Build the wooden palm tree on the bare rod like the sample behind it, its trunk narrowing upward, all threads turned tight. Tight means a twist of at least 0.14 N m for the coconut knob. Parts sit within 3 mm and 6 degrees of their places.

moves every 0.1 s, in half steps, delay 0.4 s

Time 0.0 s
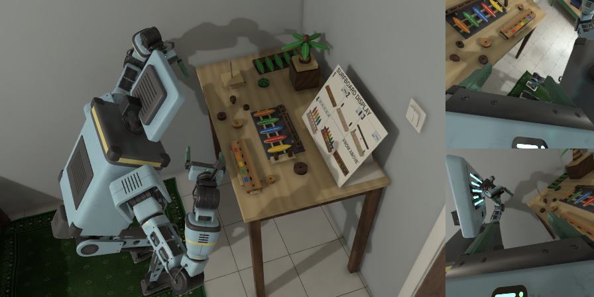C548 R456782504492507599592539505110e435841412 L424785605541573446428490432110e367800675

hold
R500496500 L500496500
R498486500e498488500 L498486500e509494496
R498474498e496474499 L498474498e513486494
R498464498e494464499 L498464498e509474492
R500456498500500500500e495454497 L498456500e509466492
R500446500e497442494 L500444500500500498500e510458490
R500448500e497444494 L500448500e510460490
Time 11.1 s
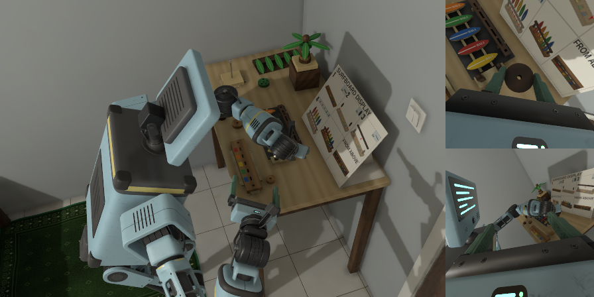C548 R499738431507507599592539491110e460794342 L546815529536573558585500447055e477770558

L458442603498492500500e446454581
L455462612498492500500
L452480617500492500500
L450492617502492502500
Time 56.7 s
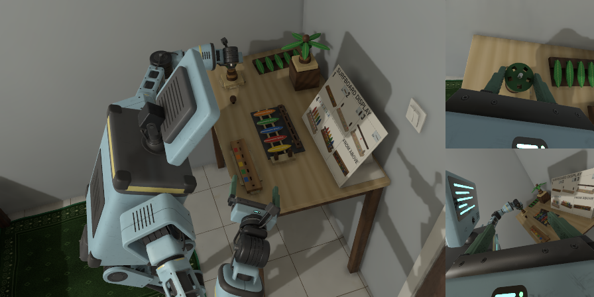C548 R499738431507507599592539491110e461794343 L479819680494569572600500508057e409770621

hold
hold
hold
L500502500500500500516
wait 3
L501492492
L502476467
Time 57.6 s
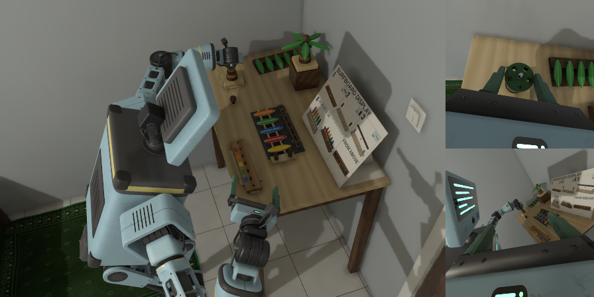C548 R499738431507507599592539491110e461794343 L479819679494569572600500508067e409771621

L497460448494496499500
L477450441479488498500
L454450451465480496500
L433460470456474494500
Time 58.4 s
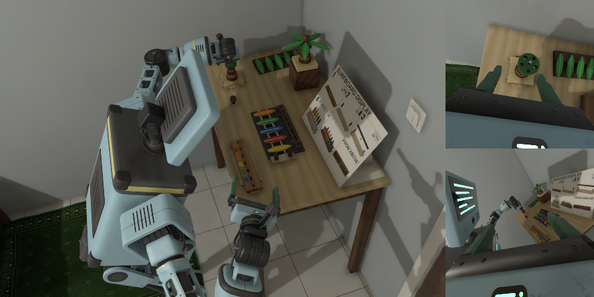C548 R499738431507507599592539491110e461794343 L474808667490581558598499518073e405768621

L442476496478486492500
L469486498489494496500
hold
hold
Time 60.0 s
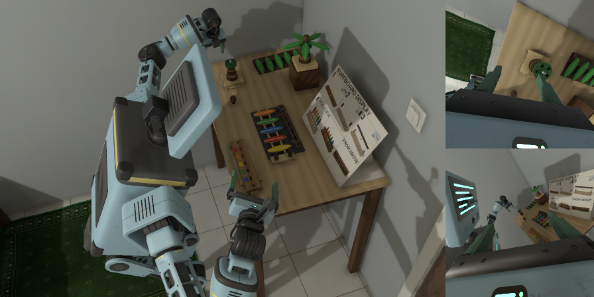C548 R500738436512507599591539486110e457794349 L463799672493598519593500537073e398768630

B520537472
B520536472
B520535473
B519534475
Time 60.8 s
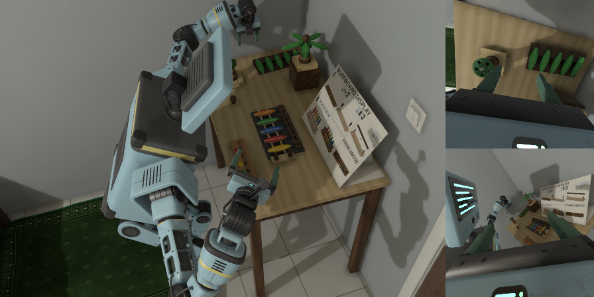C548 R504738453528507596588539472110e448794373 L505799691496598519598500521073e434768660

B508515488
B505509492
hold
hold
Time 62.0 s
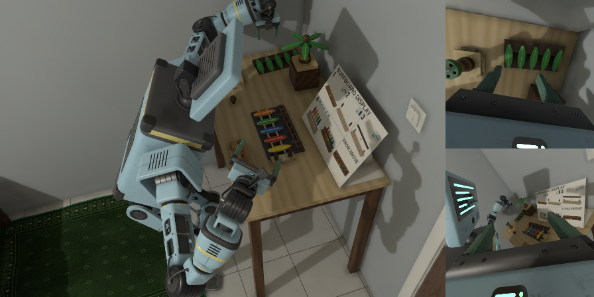C548 R506738461535507593585539465110e444794387 L526799698497598520599500514073e455768674

L463612507479486498500
L469608506479486496500
L476596504483490495500
L486578503489494498500
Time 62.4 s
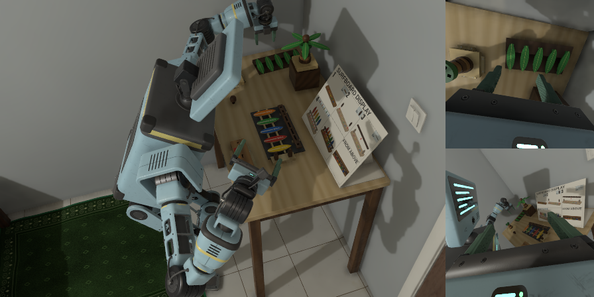C548 R506738461535507593585539465110e444794387 L523809699498599515599500517073e451770675

L494560501
L500532500
hold
L500500500
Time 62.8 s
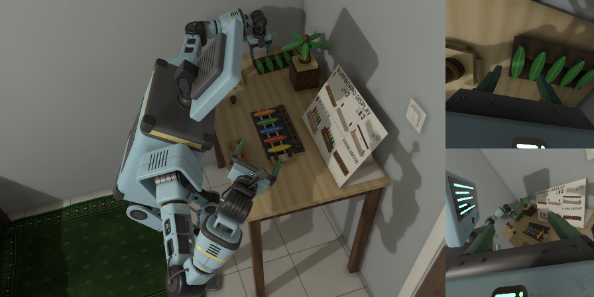C548 R506738461535507593585539465110e444794387 L517831700500600501597500525073e444772676

hold
L500500500500500500471
hold
hold
hold
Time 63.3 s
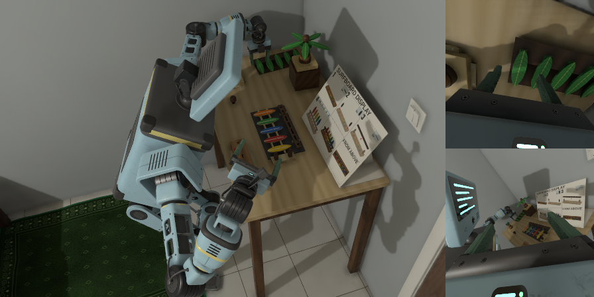C548 R506738461535507593585539465110e444794387 L516837700500600500597500526073e444773676

L500502500
L498516498
L496530499
L498532500
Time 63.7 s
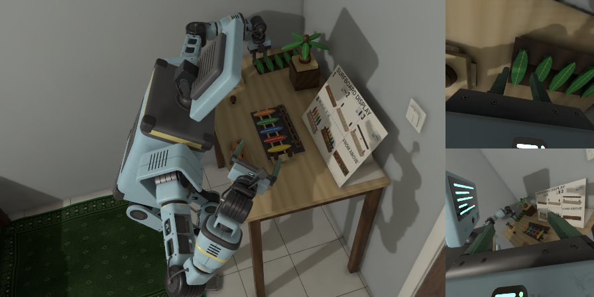C548 R506738461535507593585539465110e444794387 L516837700500600500597500526044e444773676

L500524500
L500514500
L500504500500500498500
hold
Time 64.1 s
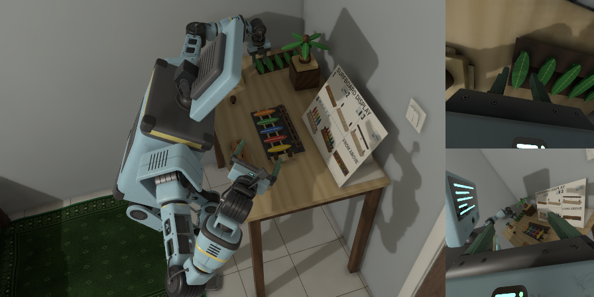C548 R506738461535507593585539465110e444794387 L516841700499600500597500526044e444773676

hold
L500500500500500500460
L500500500500500500460
L500500500500500500462
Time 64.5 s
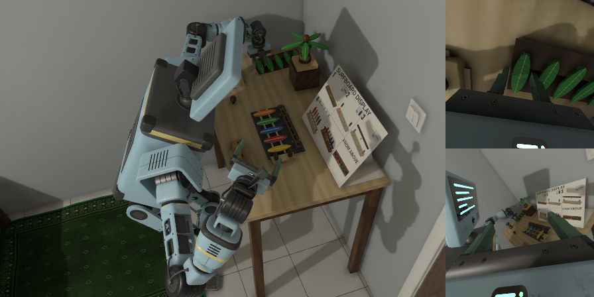C548 R506738461535507593585539465110e444794387 L516844700500600500597500526044e444773676

hold
L500492500
L500476500
L495456497500506500500
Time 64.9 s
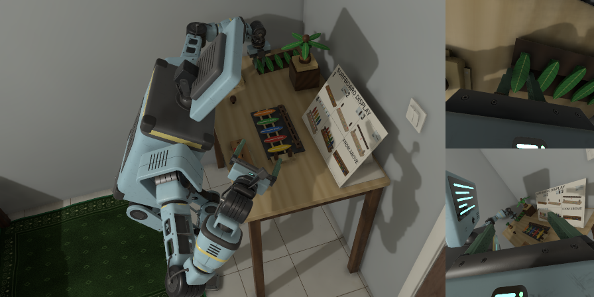C548 R506738461535507593585539465110e444794387 L516844700500600500597500526029e444773676

L484440489498516500500
Re500498500 L467424478498532500500e458504502
L451410466498548500500
L439406456498562500500
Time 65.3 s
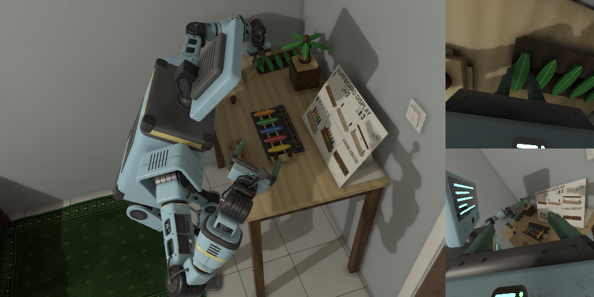C548 R506738461535507593585539465110e444794387 L516840699500600500597500525029e444773676

L430408452500572502500
L422416449498578502500
L411428447498578502500e427496489
L400450445498576500500e411478482
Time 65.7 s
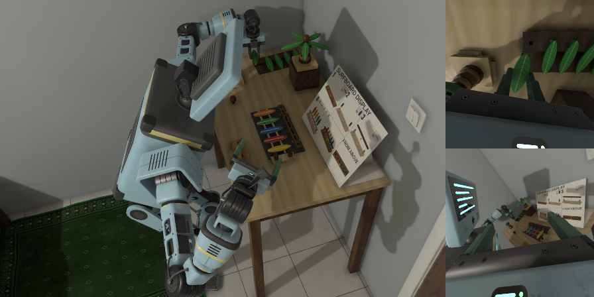C548 R506738461535507593585539465110e444794387 L508823694501600499600499498029e435773676

L392474445498572500500e391454469
L395500450498564502500e387440458
L407520460498550502500e400442451
L431536470498534502500e425466459
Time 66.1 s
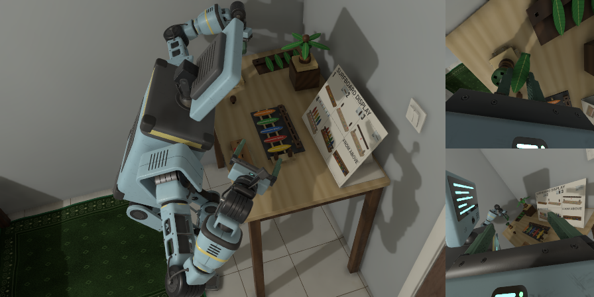C548 R506738461535507593585539465110e444794387 L491806683500600499584500446029e420774674

L458544481498516500500
L480536493
L492518499
hold
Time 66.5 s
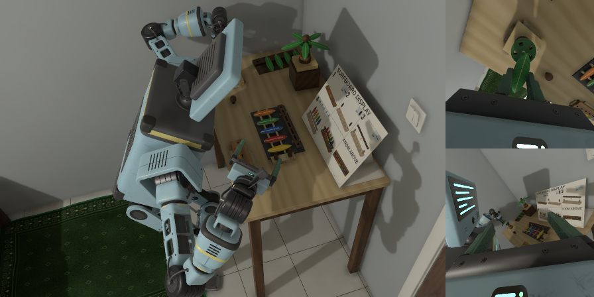C548 R506738461535507593585539465110e444794387 L470807672498600499554501416029e398763665

hold
hold
L504504499
L506508501498500498500
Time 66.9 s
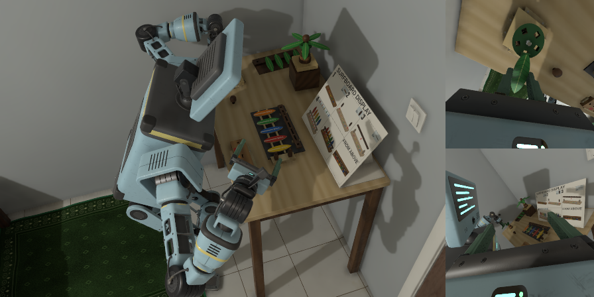C548 R506738461535507593585539465110e444794387 L466813671498600499551500414029e391762661

L506508501
L502506500
L500506498
L498508498
L500510500
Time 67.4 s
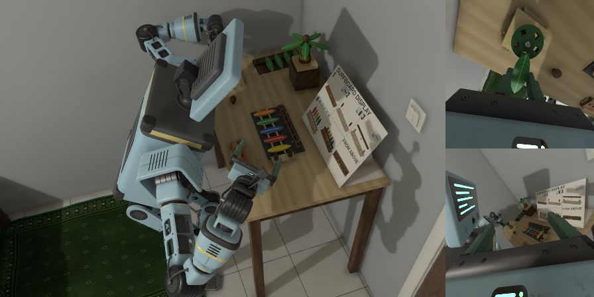C548 R506738461535507593585539465110e444794387 L467814671498600498551499414029e392762662

L500512502
L500510500
L500508500
hold
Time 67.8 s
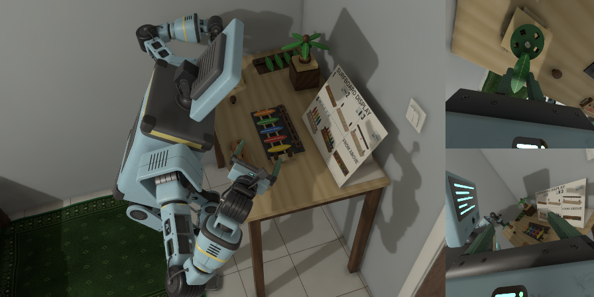C548 R506738461535507593585539465110e444794387 L467816671498600498551499414029e392763662

hold
hold
L500500500500500500515
hold
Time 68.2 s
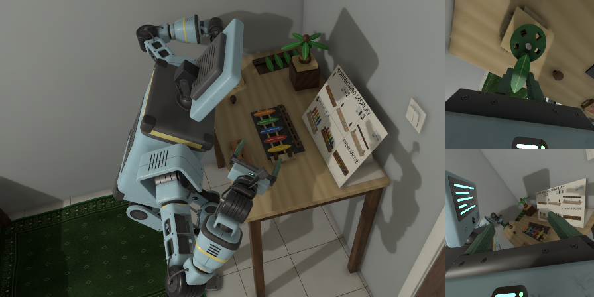C548 R506738461535507593585539465110e444794387 L467818671499600498551499414029e392763662

hold
hold
L500492500
L500476500
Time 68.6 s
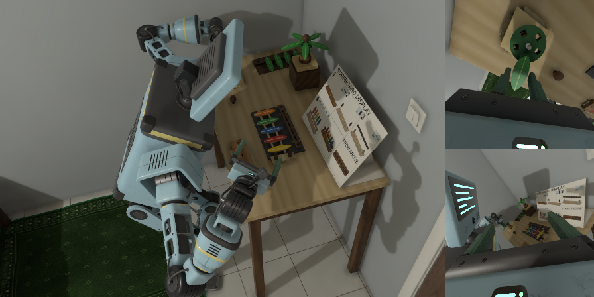C548 R506738461535507593585539465110e444794387 L467818671499600498551499414043e392763662

L511462506500494500500
L533454516500484500500e534498520
L563466531500470500500e565502535
L594486546500452500500e593504544
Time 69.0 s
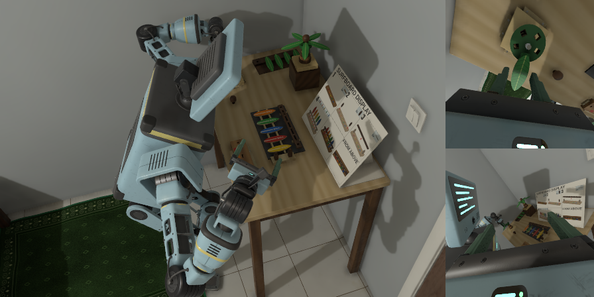C548 R506738461535507593585539465110e444794387 L467817671499600498551499414044e392762662

L612506555500438502500
L616520556502430502500
L614534556502426500500
L612542555502424500500
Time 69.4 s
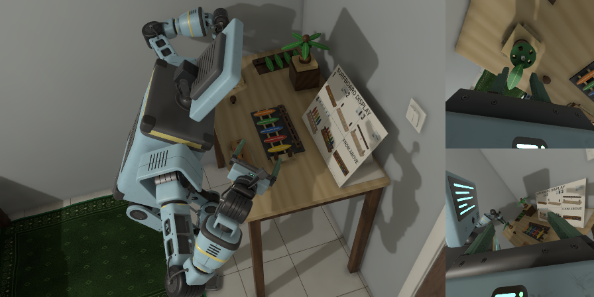C548 R506738461535507593585539465110e444794387 L477809676499600498564499423044e399762666

L610550555502424500500
L607558554504428499500
L596562549504438501500
L581564540502450502500
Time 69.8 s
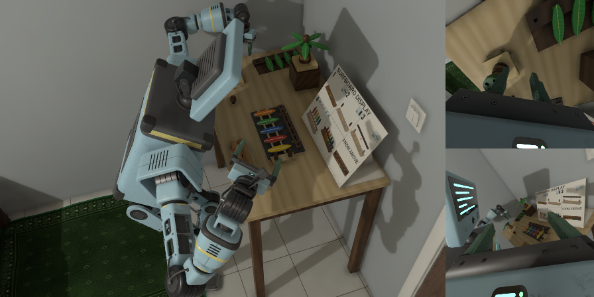C548 R506738461535507593585539465110e444794387 L501814688500600498594499465044e422763674

L558562530502464500500
L534558520504482499500
L514544512504494499500
L505520505
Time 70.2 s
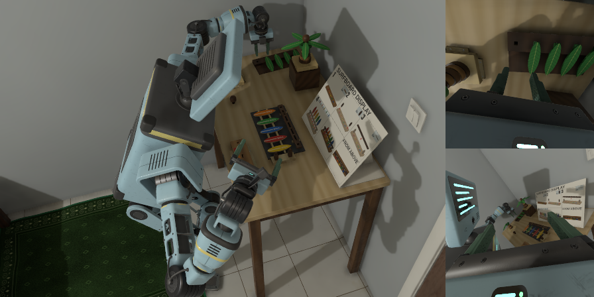C548 R506738461535507593585539465110e444794387 L522826699499600498599501514044e446771676

hold
hold
L500518500
L502534502
